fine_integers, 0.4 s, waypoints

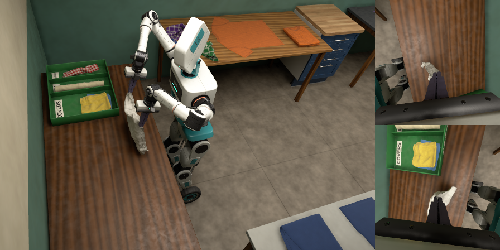R 394 -134 311, 24 -1 -97, -97 1 -24, 2. L 398 161 313, 25 0 -97, 97 -1 25, 1. Base. Camera 687 1254 1606, -31 -59 -74, -93 34 12
39423,-13379,31148,-20834,21093,-2704,173,39826,16059,31288,20964,20802,2574,132,0,0,0

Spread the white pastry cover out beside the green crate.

43683,-13448,26418,-20654,20928,-2872,0,44109,16005,26564,20814,20639,2831,94,8,-11,-4
